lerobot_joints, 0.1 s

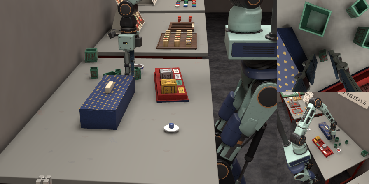R joints -32 43 -22 107 28 34 0, 492 119 51, 1 1 -100, -15 -99 -1, 32. Torso joints 389. Base. Camera 219 1778 614, 13 -93 -35, -99 -13 -3
{"j1.pos": -31.5, "j2.pos": 43.4, "j3.pos": -21.9, "j4.pos": 107.5, "j5.pos": 27.9, "j6.pos": 33.9, "j7.pos": 0.3, "grip.pos": 23, "t1.pos": 388.8, "forward.pos": 0.0, "left.pos": 0.0, "turn_left.pos": 0.0}

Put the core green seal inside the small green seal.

{"j1.pos": -31.4, "j2.pos": 43.5, "j3.pos": -21.9, "j4.pos": 107.3, "j5.pos": 27.9, "j6.pos": 34.0, "j7.pos": 0.3, "grip.pos": 0, "t1.pos": 388.8, "forward.pos": -0.1, "left.pos": 0.0, "turn_left.pos": 0.0}
